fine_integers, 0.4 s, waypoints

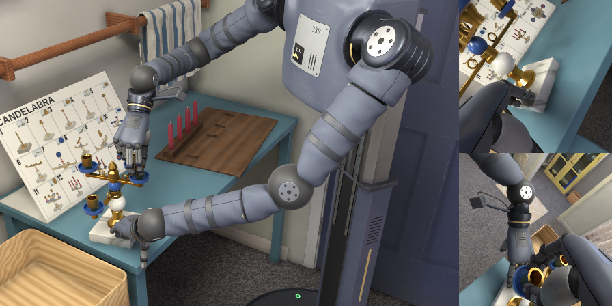R 490 -137 223, 0 1 -100, 57 82 1, 18, tips 16 31 123, 23 62 125, 7 66 125, -10 43 56, -22 42 51. L 534 -66 30, 12 -18 -98, -9 98 -19, 96, tips 15 12 123, 21 -105 124, 4 -107 125, -13 -107 122, -28 -104 102. Base. Camera 735 935 882, -36 -79 -49, -91 40 3
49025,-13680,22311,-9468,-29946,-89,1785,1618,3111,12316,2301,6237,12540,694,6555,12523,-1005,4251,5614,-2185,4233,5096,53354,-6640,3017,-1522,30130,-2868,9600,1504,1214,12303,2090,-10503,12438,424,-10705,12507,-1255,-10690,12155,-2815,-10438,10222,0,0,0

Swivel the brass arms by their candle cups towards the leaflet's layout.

48920,-14298,22304,-9076,-30098,-28,317,1720,5710,11314,2048,4433,11824,565,4819,11751,-1052,4202,5666,-2148,4232,5093,53252,-6594,2149,-1594,30256,-2315,9586,1501,1199,12308,2175,-10727,12362,224,-10105,12707,-1257,-10690,12154,-2816,-10437,10222,0,-18,-2
